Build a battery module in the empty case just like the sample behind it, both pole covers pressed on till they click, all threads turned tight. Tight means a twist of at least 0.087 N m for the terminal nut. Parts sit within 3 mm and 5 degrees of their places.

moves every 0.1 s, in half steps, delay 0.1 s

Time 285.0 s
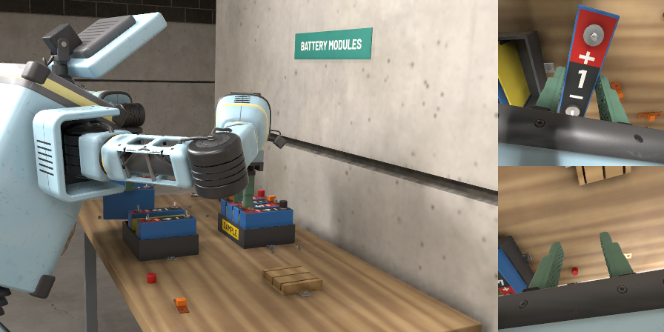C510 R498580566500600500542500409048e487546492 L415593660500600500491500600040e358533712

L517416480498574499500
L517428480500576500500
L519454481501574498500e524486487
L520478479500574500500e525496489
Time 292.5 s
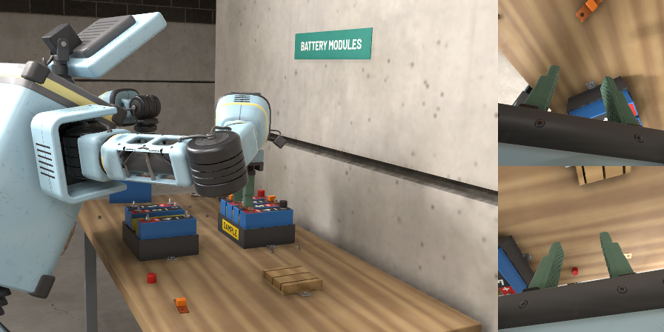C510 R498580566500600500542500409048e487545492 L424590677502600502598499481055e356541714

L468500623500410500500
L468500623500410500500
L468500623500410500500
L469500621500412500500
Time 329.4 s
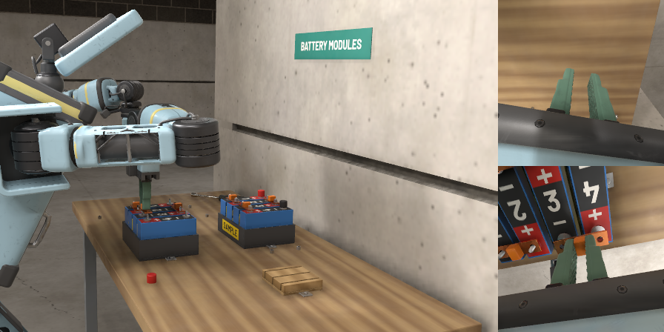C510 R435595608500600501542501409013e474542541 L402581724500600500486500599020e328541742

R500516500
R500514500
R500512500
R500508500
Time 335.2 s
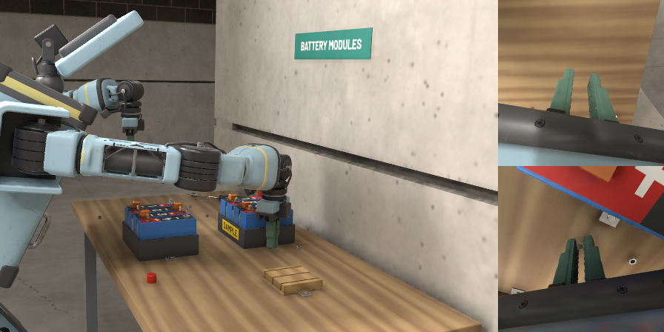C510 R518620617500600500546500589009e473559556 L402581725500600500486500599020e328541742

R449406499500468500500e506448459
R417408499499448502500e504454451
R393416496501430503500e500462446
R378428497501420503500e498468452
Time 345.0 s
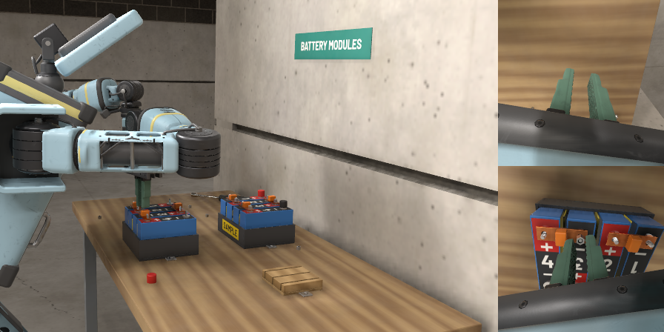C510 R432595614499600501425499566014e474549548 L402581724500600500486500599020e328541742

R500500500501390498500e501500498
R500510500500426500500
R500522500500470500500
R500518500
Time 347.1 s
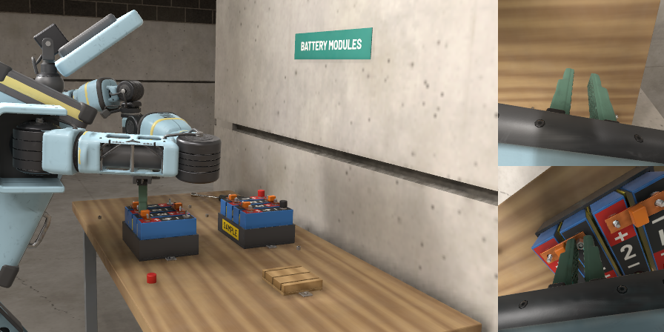C510 R432598613500600501497499600009e474552548 L402581724500600500486500599020e328541742

R499500502502612501500
R498500503501612503500
R498502503499612502500e501496503
R500502504500614500500
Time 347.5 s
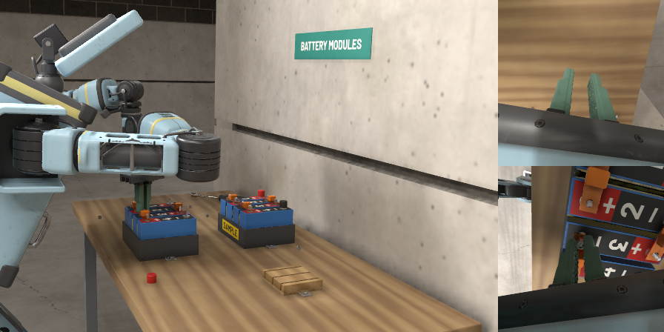C510 R432598613500600501573500569009e474551548 L402581724500600500486500599020e328541742

R500502504502614501500
R500502504502612501500
R500500504502614501500
R500500504500614500500e501494498
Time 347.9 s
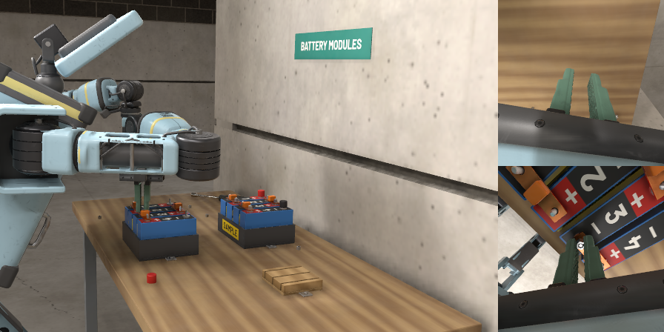C510 R432598613500600501600500490009e474551548 L402581724500600500486500599020e328541742

R501502503502614501500
R502502504502614501500
R502502504500612500500
R502502504500612500500e500494504
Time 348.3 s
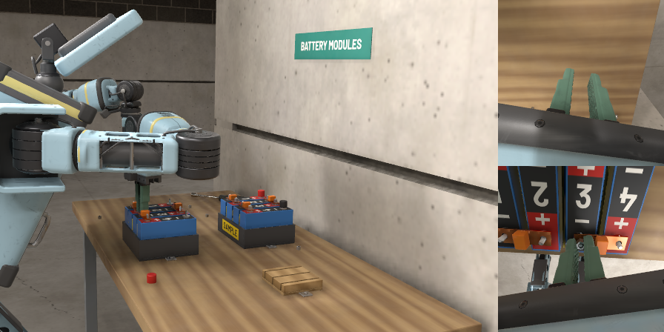C510 R432598613499600501558501418009e474550548 L402581724500600500486500599020e328541742

R502502504500614500500
R502502504500614500500
R503500502501614498500
R502500501503584499500
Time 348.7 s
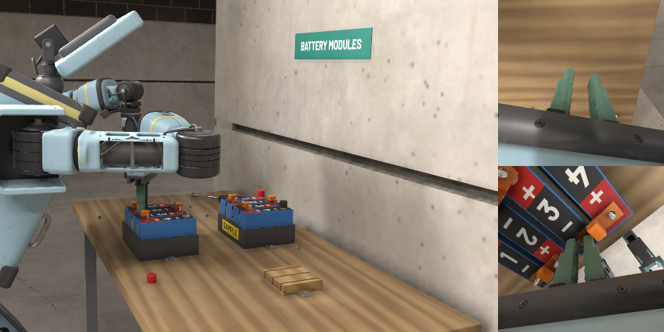C510 R432599613499600500477500403009e474549548 L402581724500600500486500599020e328541742

R502500501502538501500
R502500501500510500500
hold
R502500501501500498510
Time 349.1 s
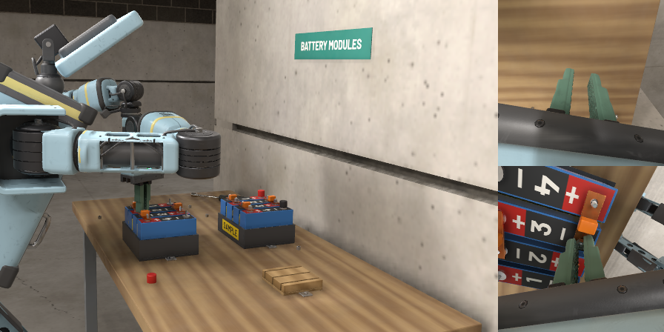C510 R432599613499600501442500419009e474550548 L402581724500600500486500599020e328541742

R502500501500498500505
hold
R500492500
R500480500
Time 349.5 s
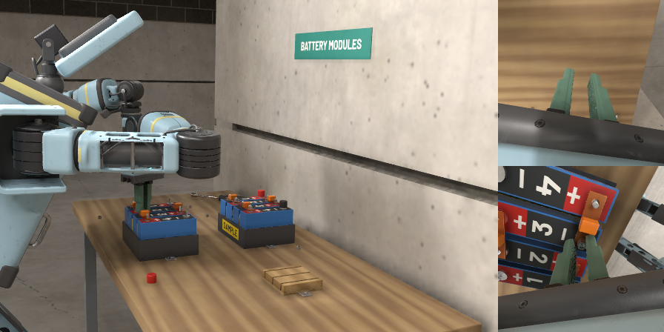C510 R432599614500600501442500418014e474549548 L402581724500600500486500599020e328541742

R500480500501472498500e499484502
R500490500500426500500e500492500
R500498500500396500500e500502500
R500500500500388500500
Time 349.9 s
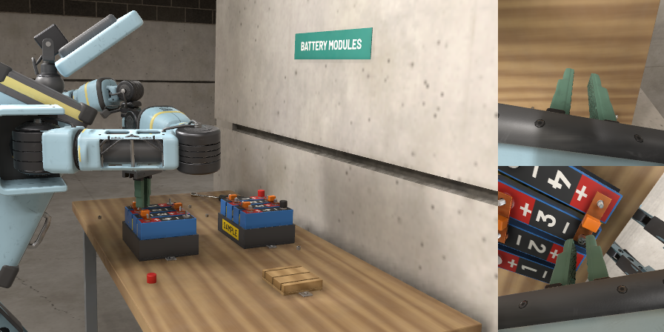C510 R432595614500600501465501406014e474547548 L402581724500600500486500599020e328541742

R500500500500386500500
R500500500500384500500
R500500500500386500500e500502500
R500500500500388500500
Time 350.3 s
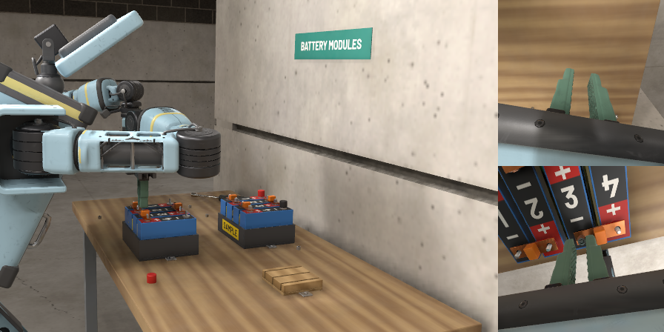C510 R432595614500600501548501412014e474549548 L402581724500600500486500599020e328541742

R500500500501386498500
R500502500500386500500
R500500500500388500500e500502500
R500500500500386500500
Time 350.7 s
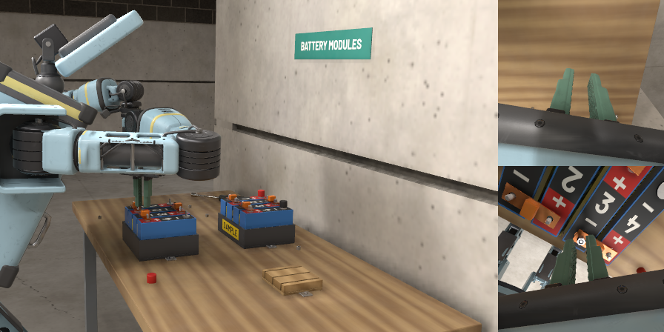C510 R432595614500600501598501478014e474550548 L402581724500600500486500599020e328541742

R500500500501388498500
R500500500500386500500
R500500500500386500500
R500500500500386500500e500500500
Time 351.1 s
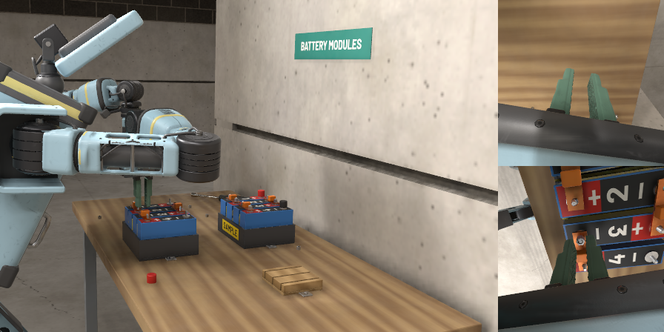C510 R432595613500600501581500559014e474551549 L402581724500600500486500599020e328541742

R500500500501388498500
R500500500501388498500
R500502500500386500500
R500500500500386500500
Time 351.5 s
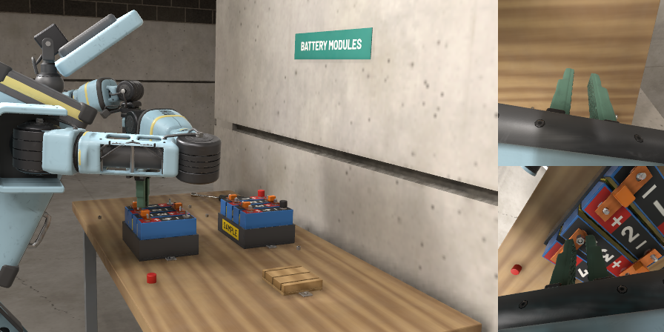C510 R432595613500600501508499600014e474552549 L402581724500600500486500599020e328541742

R500500500500388500500e500498500
R500500500500388500500
R500500500500386500500
R500500500503386499500
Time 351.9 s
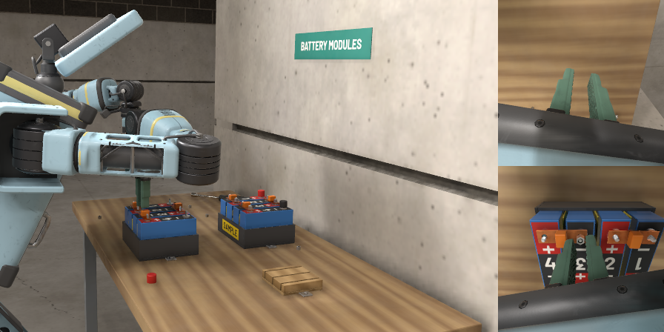C510 R432595613500600501431499572014e474553549 L402581724500600500486500599020e328541742

R500500500503388499500
R500506500500408500500
R499518502500452500500
R499522502
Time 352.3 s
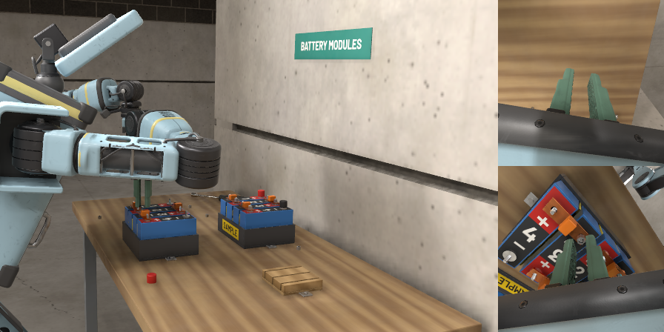C510 R432596613500600501400500501014e474555549 L402581724500600500486500599020e328541742

hold
R501504498500500500500
hold
R500500500
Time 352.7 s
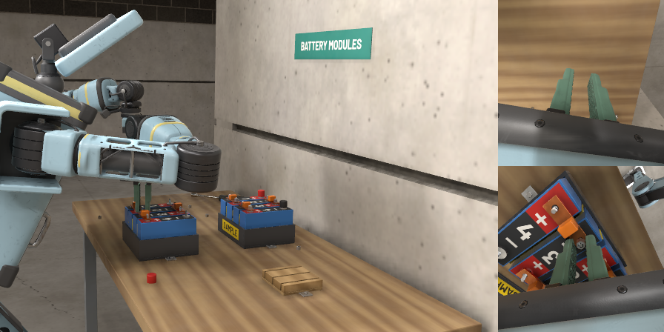C510 R432599614500600502400500495014e473557549 L402581724500600500486500599020e328541742

R500500500500500500486
hold
R500500500
hold
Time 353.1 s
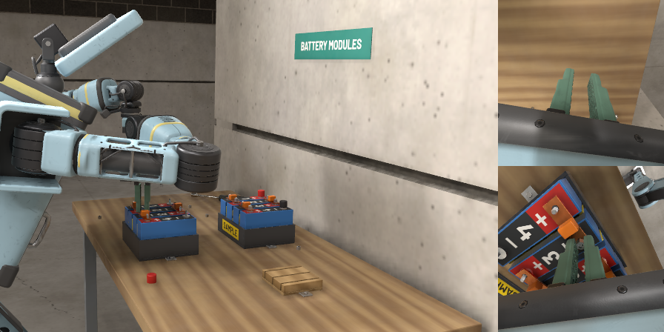C510 R432599614500600501400500495010e473557548 L402581724500600500486500599020e328541742

R500500500500522500500e501492498
R500500500500566500500
R500500500499600502500
R500500500499612502500
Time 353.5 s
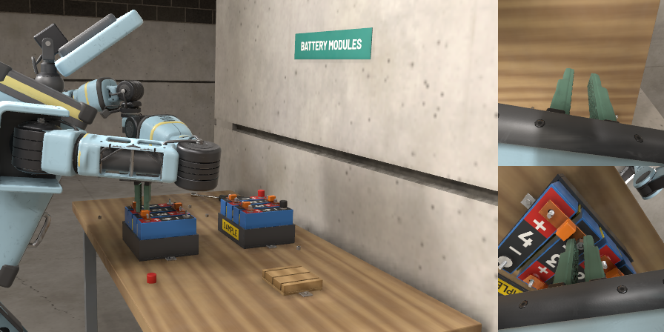C510 R432599614500600502402500518009e473556548 L402581724500600500486500599020e328541742

R500500500499614502500
R499500502500612500500e501496503
R499500502500612500500
R499500502499612502500
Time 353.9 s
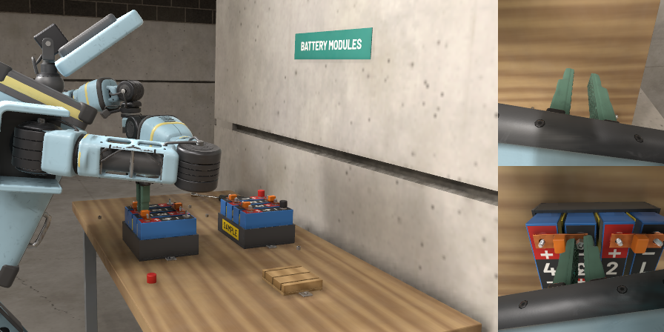C510 R432599613500600501448499586009e473556548 L402581724500600500486500599020e328541742

R499500502499614502500
R499500502500614500500
R498500503502614501500e501496498
R498500503502614501500
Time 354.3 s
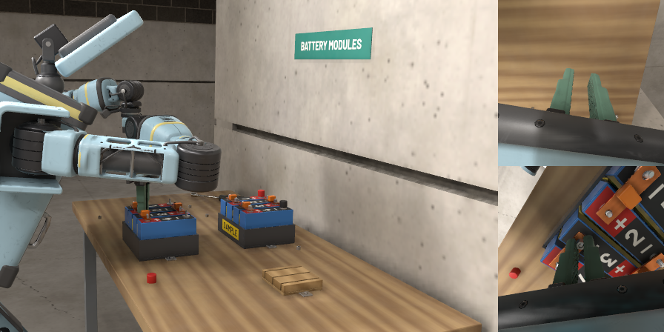C510 R432599613500600501530499595009e473556549 L402581724500600500486500599020e328541742

R498500503502614501500
R498500503502612501500
R500500504502612501500
R500500504502612501500e500498500
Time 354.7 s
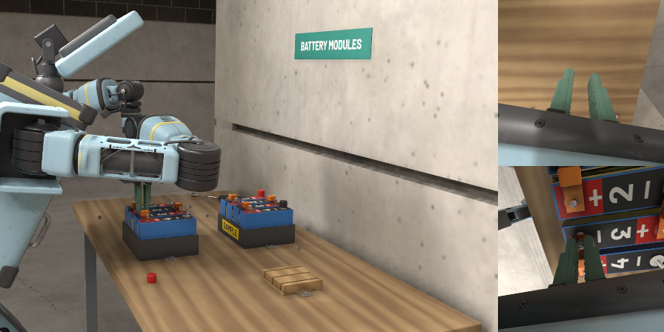C510 R432599613500600501592499540009e474556549 L402581724500600500486500599020e328541742

R500500504502614501500
R500500504502614501500
R500500504502614501500
R501500505502612501500
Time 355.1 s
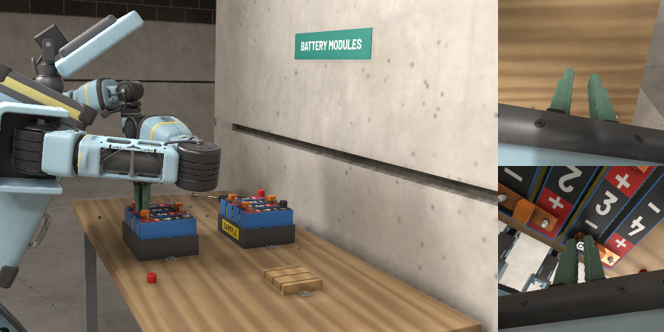C510 R432599613500600500590500457009e474556549 L402581724500600500486500599020e328541742

R502500504502614501500e499496497
R502500504501614498500
R502500504501612498500
R502500504500612500500
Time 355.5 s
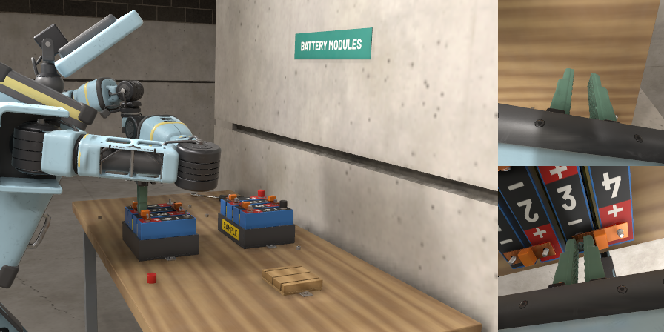C510 R432599613500600501527501404009e473556549 L402581724500600500486500599020e328541742

R502500504502614501500
R503500502501600498500
R502500501501558498500e501494498
hold
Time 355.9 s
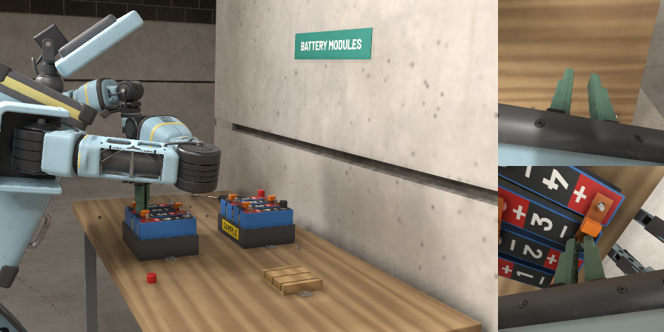C510 R432599613499600501449500414009e473557549 L402581724500600500486500599020e328541742

hold
R502500501500500500510
R502500501500500500505
hold
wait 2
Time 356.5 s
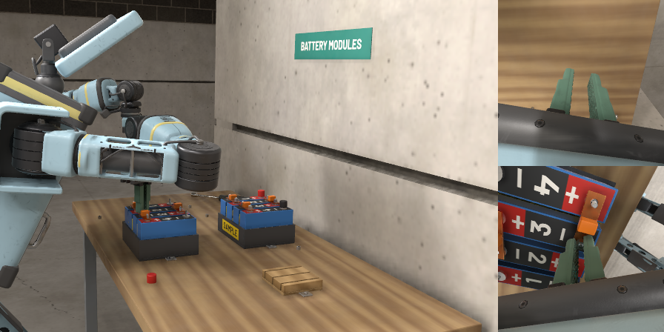C510 R432599613499600501442500418009e474556549 L402581724500600500486500599020e328541742

hold
hold
R500490500
R500476500500498500500
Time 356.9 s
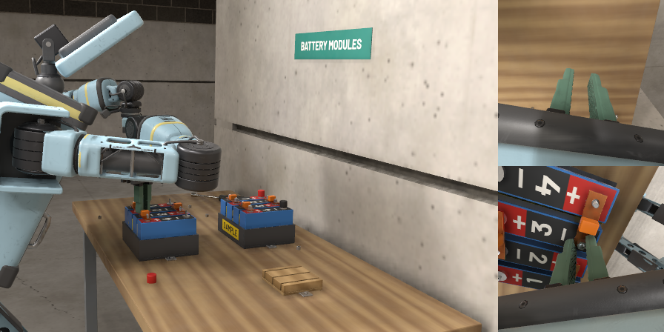C510 R432599614499600501442501418014e474556549 L402581724500600500486500599020e328541742

R500478500500466500500
R500490500500420500500
R500500500500394500500
R500500500501388498500
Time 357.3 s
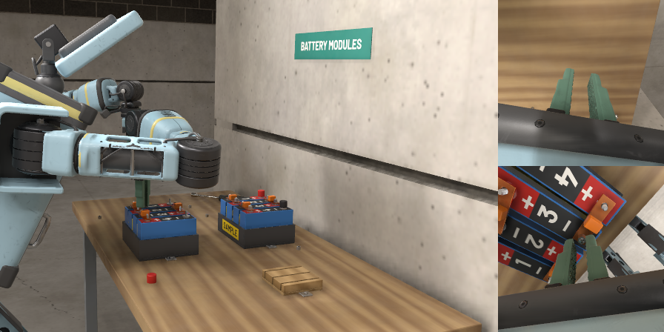C510 R432595614499600501477501403014e474554549 L402581724500600500486500599020e328541742

R500500500501386498500
R500500500500386500500e500498500
R500500500500388500500
R500500500500388500500
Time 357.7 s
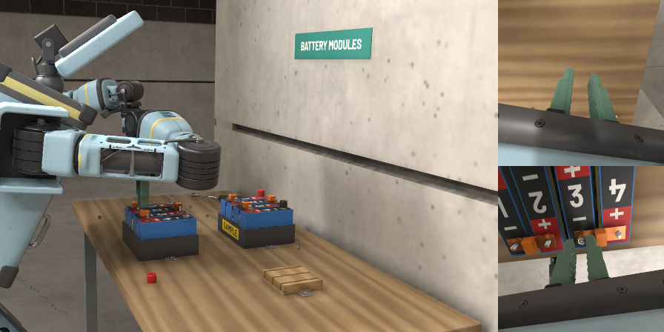C510 R432595614500600501559501419014e474555549 L402581724500600500486500599020e328541742

R500500500500386500500
R500500500501386498500
R500500500501386498500
R500500500500386500500e500496500
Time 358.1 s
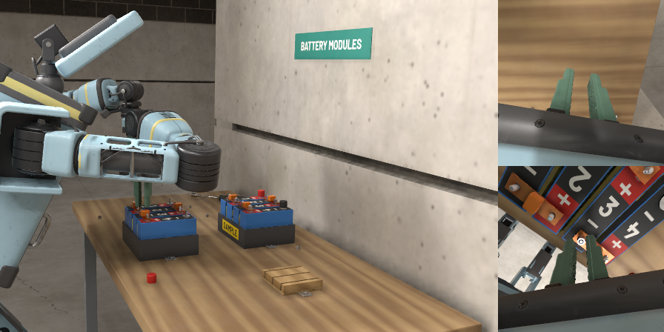C510 R432595614500600502600500491014e473556549 L402581724500600500486500599020e328541742

R500500500500386500500
R500500500500388500500
R500502500501388498500
R500500500501386498500
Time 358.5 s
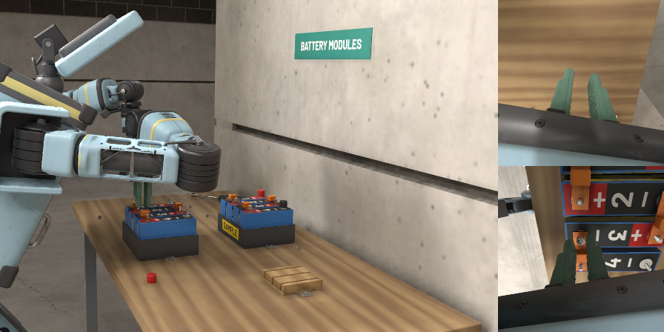C510 R432595614499600501573500568014e473556549 L402581724500600500486500599020e328541742

R500500500500386500500
R500500500500386500500e500498500
R500500500501386498500
R500500500501386498500
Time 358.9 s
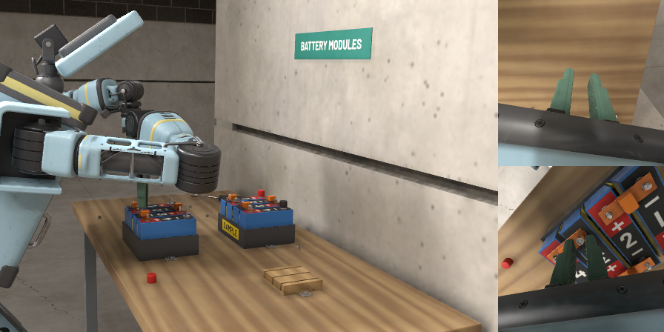C510 R432595614499600501496499600014e473557549 L402581724500600500486500599020e328541742

R500500500500388500500
R500500500500388500500
R500500500500388500500e502476497
R500500500501388498500e503466495
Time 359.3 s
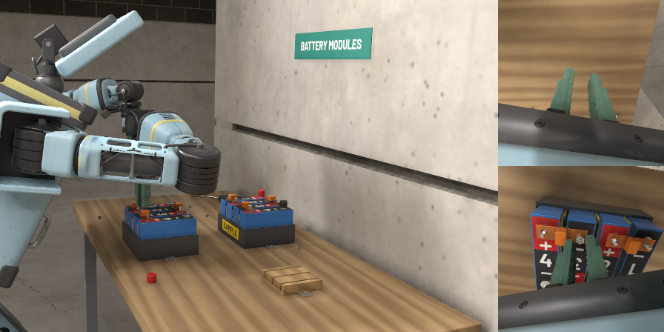C510 R432595614499600501422499562014e473558550 L402581724500600500486500599020e328541742

R500500500501388498500
R500508500500412500500
R500520500500456500500
R500522500
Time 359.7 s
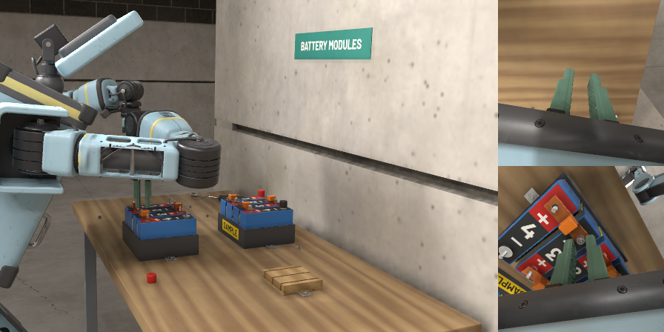C510 R432596614500600501400500497014e474554549 L402581724500600500486500599020e328541742

R500512500
hold
hold
R500500500500500500486
hold
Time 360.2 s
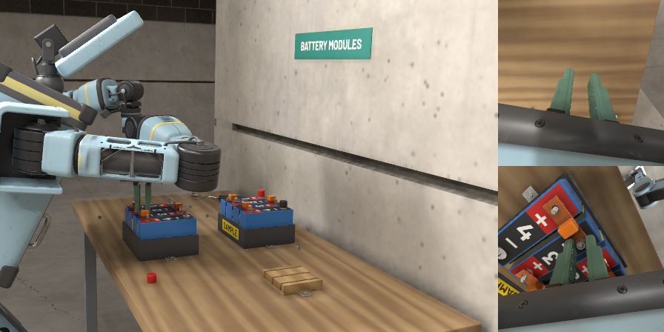C510 R432599614500600501400500495014e473556549 L402581724500600500486500599020e328541742

hold
hold
R500500500500508500500
R500500500500548500500
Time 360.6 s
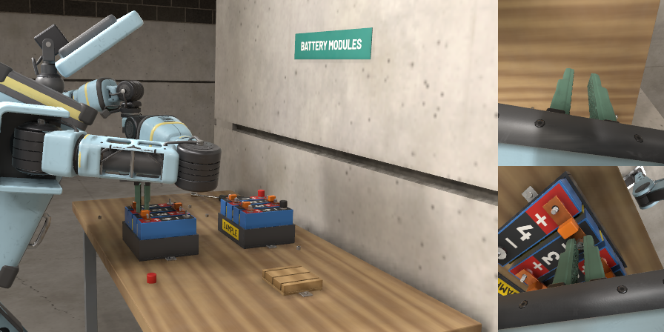C510 R432599614500600501400500496009e473556549 L402581724500600500486500599020e328541742

R500500500500590500500e500496500
R500500500500610500500
R500500500501612503500
R500500500501612503500
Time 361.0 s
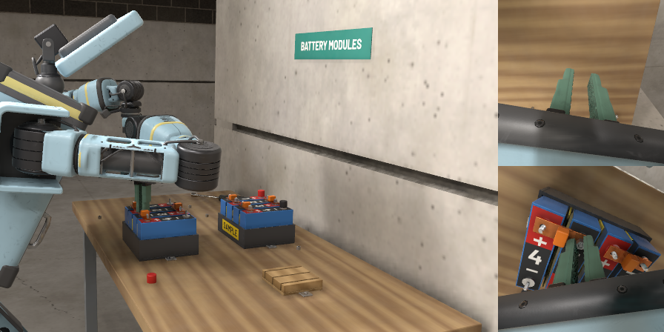C510 R432599614500600501419499558009e473556549 L402581724500600500486500599020e328541742

R499500502500614500500
R499500502500614500500e500494500
R499500502499614502500
R499500502499614502500
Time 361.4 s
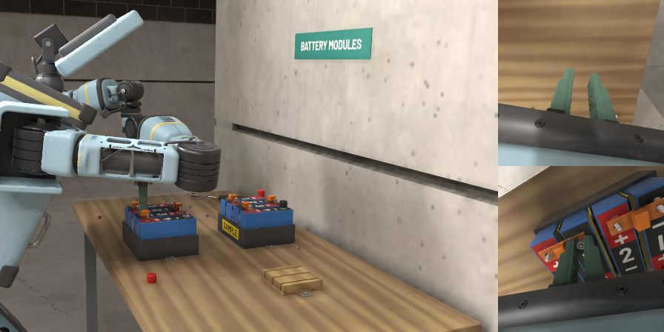C510 R432599613500600501490499599009e473556549 L402581724500600500486500599020e328541742

R498500503500614500500
R498500503502614501500
R498500503502612501500e501498498
R498500503502612501500
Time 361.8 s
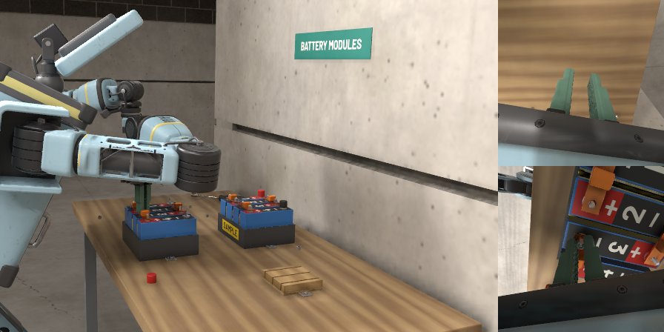C510 R432599613500600501569500573009e473557549 L402581724500600500486500599020e328541742

R498500503502614501500
R500500504502614501500
R500500504502612501500
R500500504502614501500e500496500
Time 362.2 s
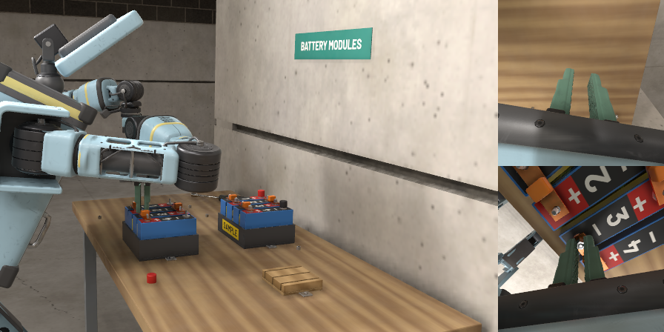C510 R432599613500600501600500497009e473556549 L402581724500600500486500599020e328541742

R500500504502614501500
R501500505502612501500
R502500504500614500500
R502500504500614500500
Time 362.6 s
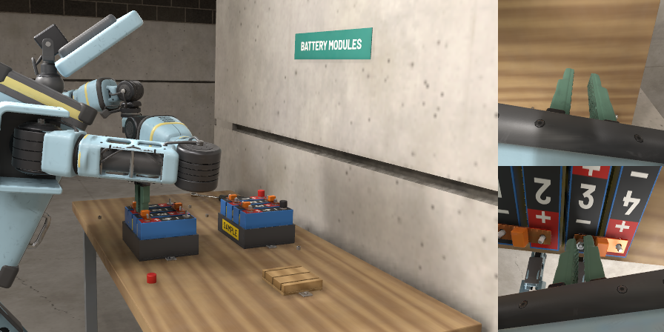C510 R432599613499600501563501422009e473556549 L402581724500600500486500599020e328541742

R502500504503614499500
R502500504503612499500e499496497
R502500504500612500500
R503500502500610500500
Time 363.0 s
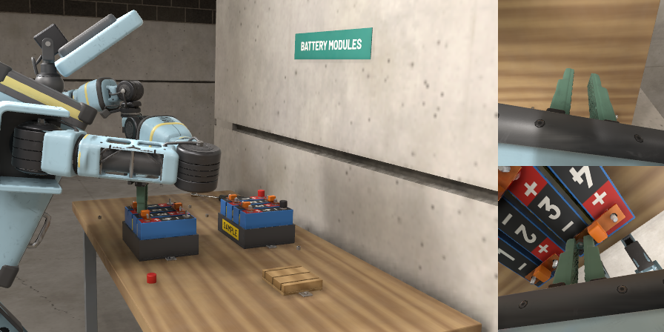C510 R432599613500600501483501401009e473557549 L402581724500600500486500599020e328541742

R503500502500576500500
R502500501501530498500
R502500501501506498500
hold
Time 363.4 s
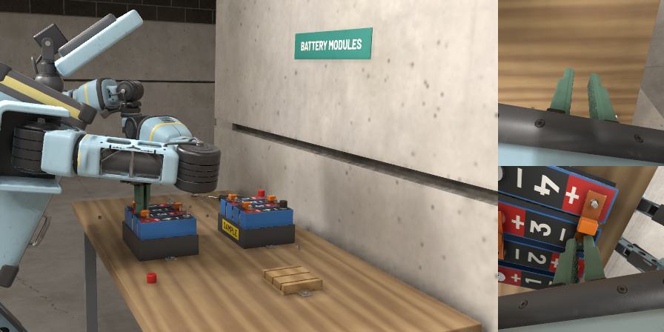C510 R432599613500600501442501418009e473557549 L402581724500600500486500599020e328541742

R502500501500500500510
R502500501500500500505
hold
R500488500
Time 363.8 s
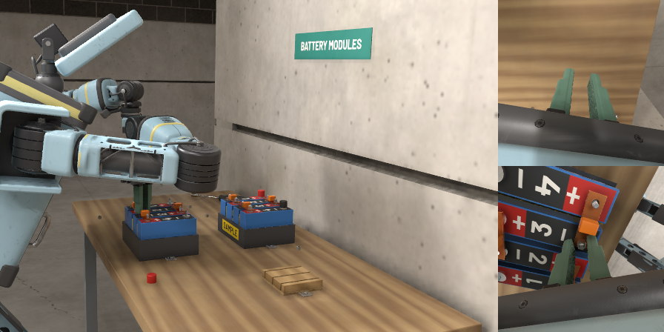C510 R432599614500600501442500418014e473557549 L402581724500600500486500599020e328541742

R500474500500496500500
R500478500500462500500
R500492500500418500500
R500498500500394500500
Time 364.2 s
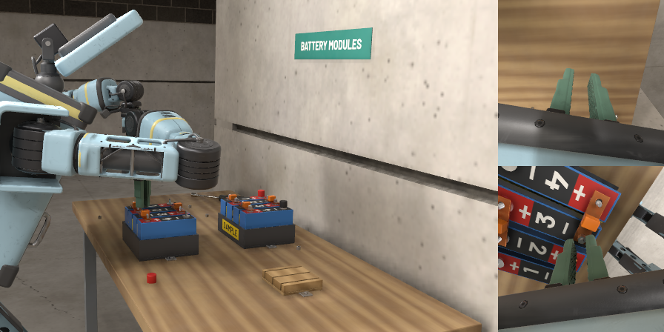C510 R432595614500600501460501408014e473555549 L402581724500600500486500599020e328541742

R500500500500388500500e501498498
R500500500500386500500
R500500500500386500500
R500500500500386500500
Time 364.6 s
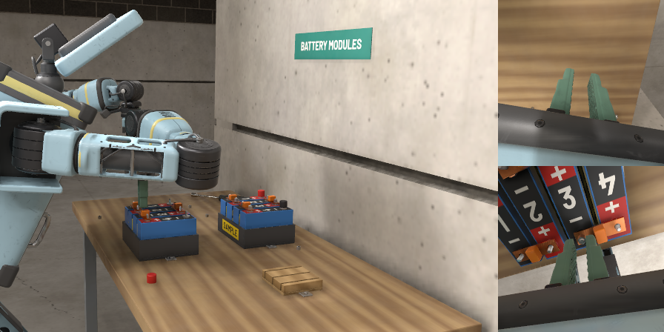C510 R432595614500600501542501409014e473555549 L402581724500600500486500599020e328541742

R500500500500386500500
R500500500502386501500
R500502500502388501500e500498496
R500502500501388498500
